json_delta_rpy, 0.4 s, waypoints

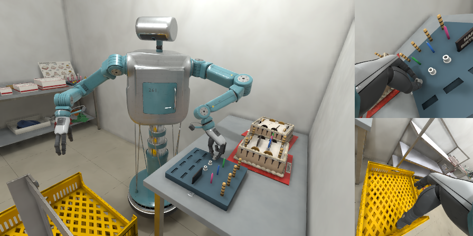R 325 -465 34, 0 0 -100, 100 0 0, 96, tips 15 -12 123, 21 106 124, 4 106 125. L 473 238 21, 0 0 -100, -72 -69 0, 1, tips 15 -35 124, 16 -59 126, 6 -44 72. Base. Camera 1135 -107 506, -90 20 -38, 19 98 5

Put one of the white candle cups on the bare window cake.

{"right": {"position": {"x": -0.1, "y": 0.0, "z": 0.1}}, "left": {"position": {"x": -2.8, "y": 6.6, "z": 56.5}, "rotation": {"roll": 0.0, "pitch": -0.1, "yaw": -0.5}, "grip": 0.00, "thumb": {"thumb_x": 0.0, "thumb_y": -5.1, "thumb_z": -1.0}, "index": {"index_x": 0.1, "index_y": 5.0, "index_z": -1.0}, "middle": {"middle_x": 0.0, "middle_y": -0.1, "middle_z": -4.7}}}
